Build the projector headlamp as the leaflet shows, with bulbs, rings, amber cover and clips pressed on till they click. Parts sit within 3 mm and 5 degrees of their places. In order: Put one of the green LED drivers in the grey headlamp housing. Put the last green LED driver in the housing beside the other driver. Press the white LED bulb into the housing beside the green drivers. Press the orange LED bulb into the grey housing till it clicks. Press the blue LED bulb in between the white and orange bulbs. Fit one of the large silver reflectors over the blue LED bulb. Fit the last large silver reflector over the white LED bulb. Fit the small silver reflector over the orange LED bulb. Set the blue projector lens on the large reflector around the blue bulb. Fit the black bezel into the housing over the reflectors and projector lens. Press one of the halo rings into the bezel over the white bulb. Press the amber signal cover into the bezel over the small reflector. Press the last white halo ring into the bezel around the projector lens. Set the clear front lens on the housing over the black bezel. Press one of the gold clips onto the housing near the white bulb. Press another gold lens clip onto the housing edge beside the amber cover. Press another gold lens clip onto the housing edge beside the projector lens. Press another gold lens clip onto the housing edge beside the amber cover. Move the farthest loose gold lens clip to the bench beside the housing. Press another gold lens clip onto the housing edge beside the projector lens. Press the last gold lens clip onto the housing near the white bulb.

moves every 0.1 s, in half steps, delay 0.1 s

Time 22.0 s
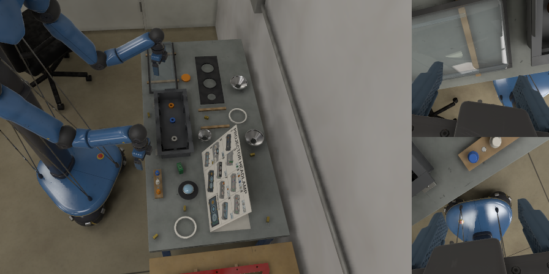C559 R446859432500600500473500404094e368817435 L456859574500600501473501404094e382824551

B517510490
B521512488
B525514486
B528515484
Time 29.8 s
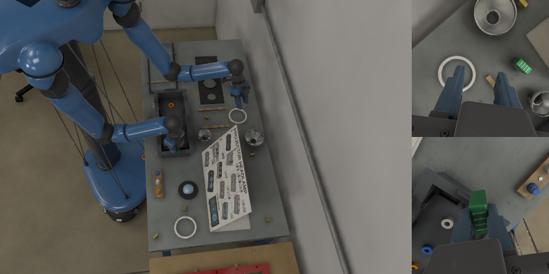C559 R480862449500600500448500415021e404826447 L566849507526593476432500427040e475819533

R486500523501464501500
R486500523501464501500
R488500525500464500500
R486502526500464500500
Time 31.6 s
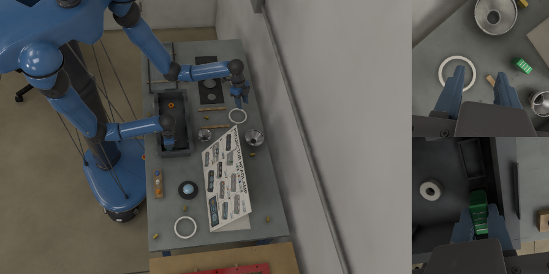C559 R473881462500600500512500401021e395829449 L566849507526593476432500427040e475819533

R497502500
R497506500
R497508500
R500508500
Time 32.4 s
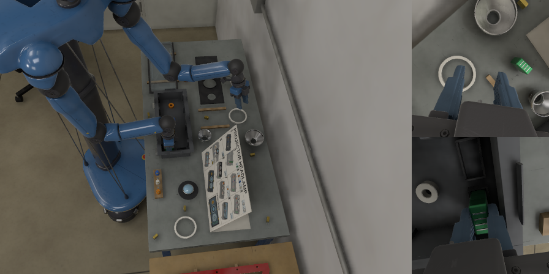C559 R473885462500600500512500401021e394829449 L566849507526593476432500427040e475819533

R499508501
R497506500
hold
R500500500
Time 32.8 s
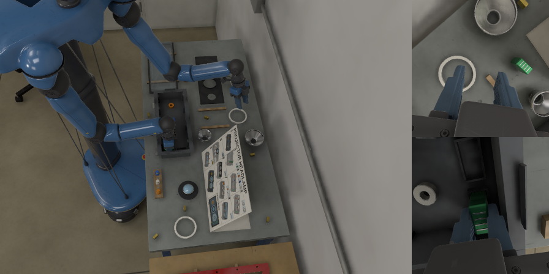C559 R473886462500600500512500401021e394829449 L566849507526593476432500427040e475819533

hold
hold
R500500500500500500510
R500500500500500500506
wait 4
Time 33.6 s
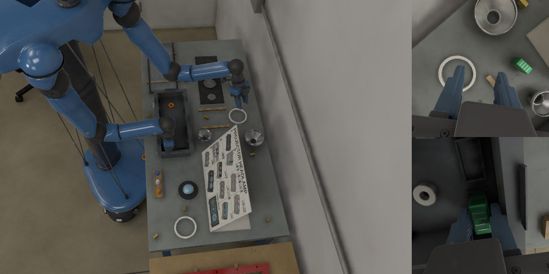C559 R473886462500600500512500401027e394829449 L566849507526593476432500427040e475819533

R500484500 L497498494501496501500
R500458500 L491496487504488504500
R497436497 L485492478505480509500
R496422493500502500500 L482490471507472510500
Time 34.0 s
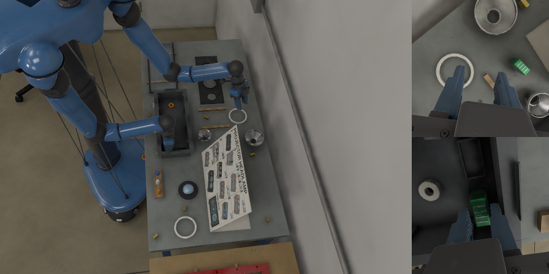C559 R473878461500600500512500401027e394829449 L564848505525595481439500421040e475818531

R495430480500506500500 L479488465508466512500
R491454460500512500500 L478488464508466515500
R484484438500520500500 L478488464508466515500
R478508417499528501500 L478490464506466516500
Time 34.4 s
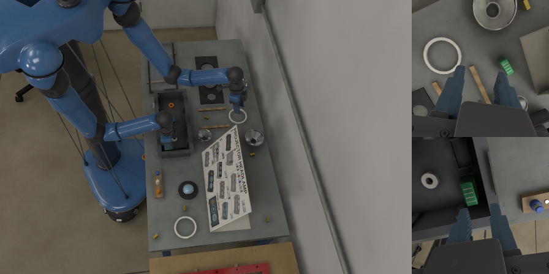C559 R471868453501600500502500400027e393829448 L559846497519598492461500408040e477816525

R475524404499532501500 L478488464505468514500
R473534402500532500500 L478488464504468516500
R475540404500532500500 L476488462502466514500
R476542405500532500500 L478488464501466513500
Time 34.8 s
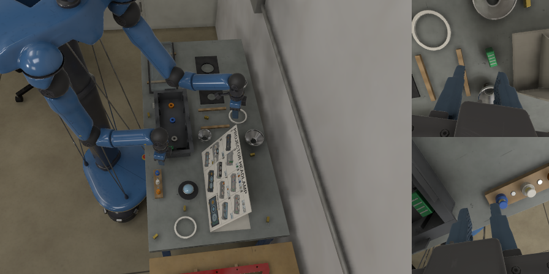C559 R465875432500600501478501402027e388830445 L554843488510600498486500401040e480813519

R477538415499528501500 L480494467499470511500
R481530431497524500500 L484506474499476511500
R489520456497516500500 L488524484500484508500
R497508481 L493542493500492506500
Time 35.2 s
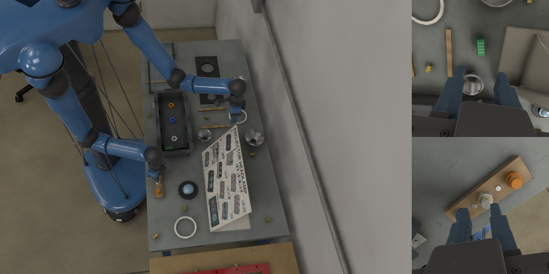C559 R461881418500600500462500407027e386830444 L551844483503600500504499400040e481811516

L496564498501498504500
L499586499
L500602500
L500606500
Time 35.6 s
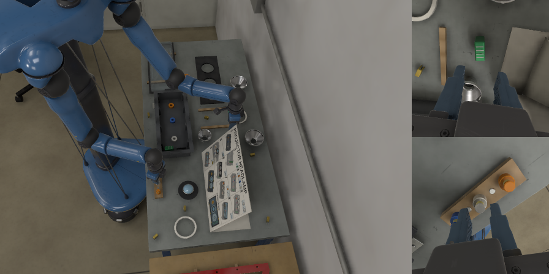C559 R461881417500600500461500408027e386830443 L550860482500600500506500400040e480812516

L499596501
L500576500499500499500
L500548500
L500520500
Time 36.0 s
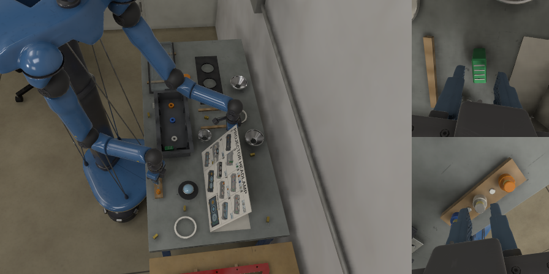C559 R461882416500600500461500408027e386830443 L550879482500600500505500400040e479813517

hold
hold
hold
hold
R500500500 L500474500
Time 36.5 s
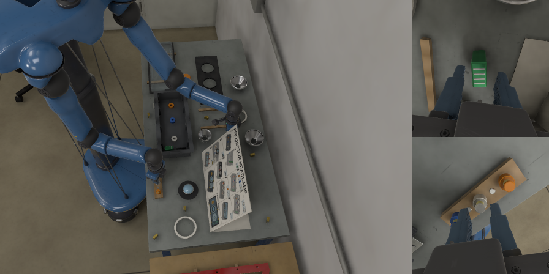C559 R461882417500600500461500408027e386830443 L550880482500600500505500400040e479813517

L500448500
L500424500
L499410501
L500402500
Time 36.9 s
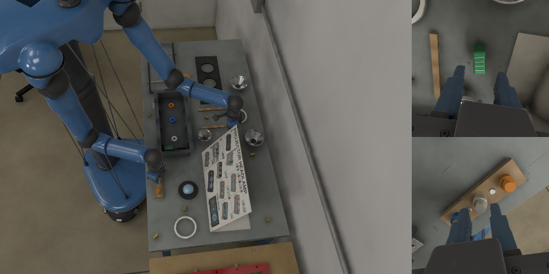C559 R461882417500600500461500408027e386830443 L550865482501600500506500400040e478814517

L500404500
L501420501500498503500
L498440504500496503500
L498468507500492503500
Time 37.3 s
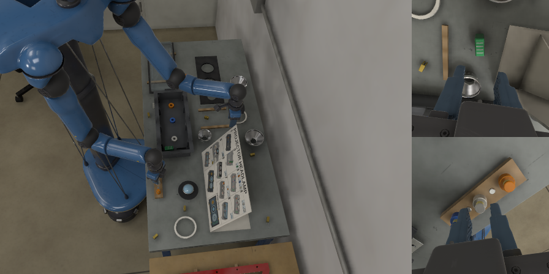C559 R461882416500600500461500408027e386830443 L550847483500600499507499400040e481811516

L497496511500488506500
L497522511500488506500
L497542508500488506500
L495568507500488506500
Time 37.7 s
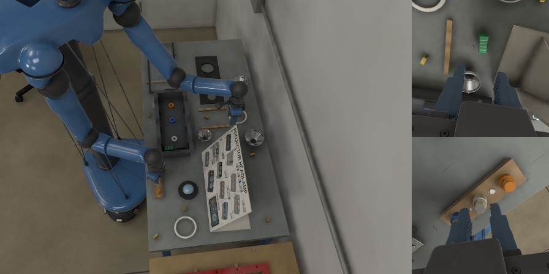C559 R461882417500600500461500408027e386830443 L550851485496600499516500401040e481812517

L497586508500488506500
L497594508498490504500
L497592508498490504500
L497576508500492503500
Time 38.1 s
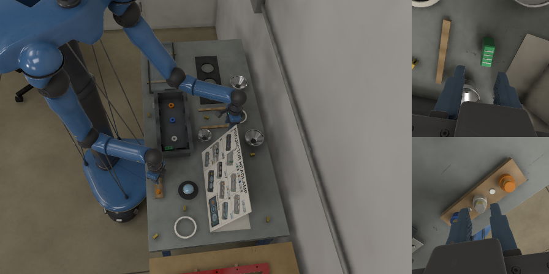C559 R461882416500600500461500408027e386830443 L549869486493600498523500403040e480813519

L498556504500494500500
L499528501
L499508501
hold
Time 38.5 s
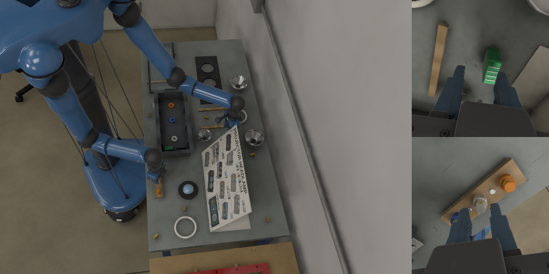C559 R461882417500600500461500408027e386830443 L549879487492600498527500404040e480813519

hold
L502502485
L501510472
L500522476
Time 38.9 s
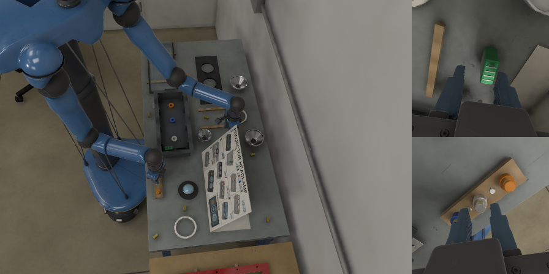C559 R461882417500600500461500408027e386830443 L549880484492600498526500404040e481812518

L498532486
L497536494
L496536498
L497522500
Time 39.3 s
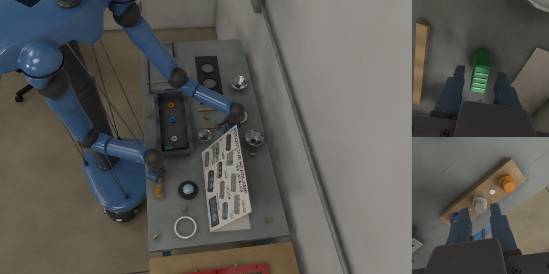C559 R461882416500600500461500408027e386830443 L548887482492600498526500404040e482810516

hold
hold
L500498500499498501460
hold
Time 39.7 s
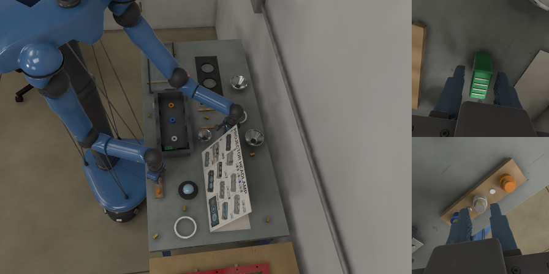C559 R461882416500600500461500408027e386830443 L548889482492600497527500404040e483810516

L501500501500500500500
hold
hold
hold
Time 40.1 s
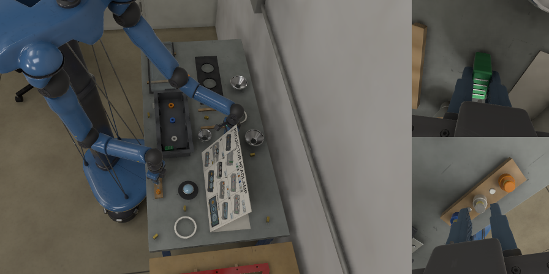C559 R461882417500600500461500408027e386830443 L549889482492600497527500404021e483810516

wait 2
L500476500
L501456501
L501456510
L501466518
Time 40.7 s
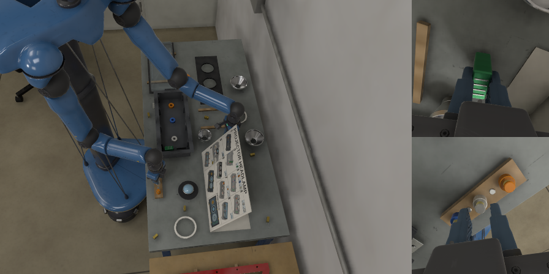C559 R461882417500600500461500408027e386830443 L549884482492600497527500404021e482811517

L501480513
hold
hold
hold
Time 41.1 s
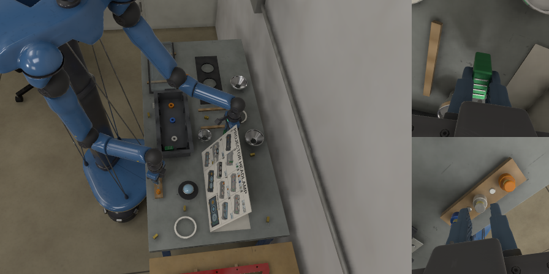C559 R461882417500600500461500408027e386830443 L549879485492600497527500404021e481812518

L492478500
L482458501500502500500
L457456501500504500500
L432464497500504500500
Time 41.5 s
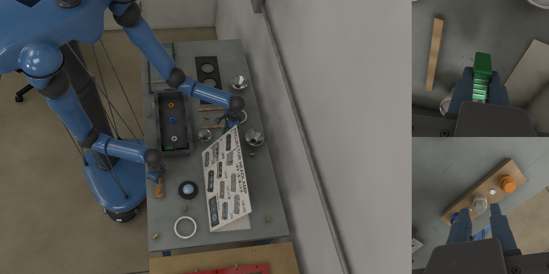C559 R461882416500600500461500408027e386830443 L547875485492600497527500404021e479814519

L414468492500506500500
L406468489501506501500
L402470481501506501500
L402470476500508500500
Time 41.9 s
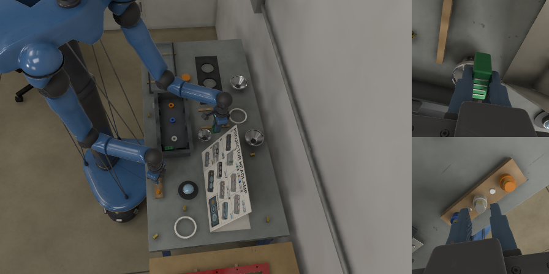C559 R461882417500600500461500408027e386830443 L530867483492600498523500403021e465822522

L405472467496508496500
L408476459492506491500
L409486453492506494500
L413498452497506500500
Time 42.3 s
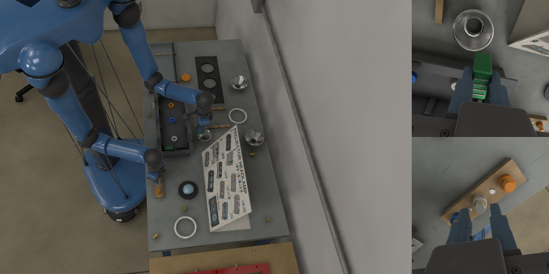C559 R461882417500600500461500408027e386830443 L507861475497600495517495402021e448828526

L426518457504506507500
L441538462509506510500
L459564470507504507500
R500500500 L471580477501502504500
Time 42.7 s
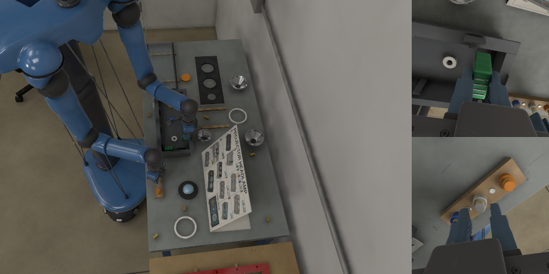C559 R461882417500600500461500408027e386830443 L492867466493600499513499401021e444828524

L482576489500500503500
L492560497
L500532500
hold
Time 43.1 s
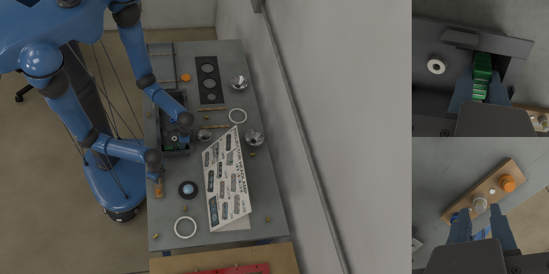C559 R461882417500600500461500408027e386830443 L489881464491600499512500401021e443828525

L500500500
hold
L500498500
hold
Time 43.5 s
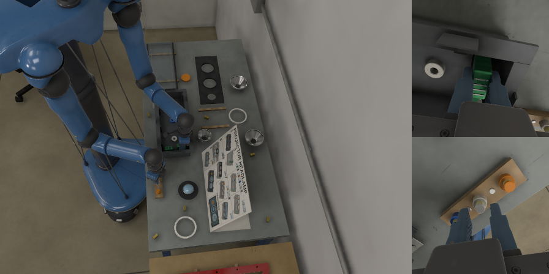C559 R461882416500600500461500408027e386830443 L489882464491600499512500401021e443829526

L500496500
hold
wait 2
L500500500
L500504500
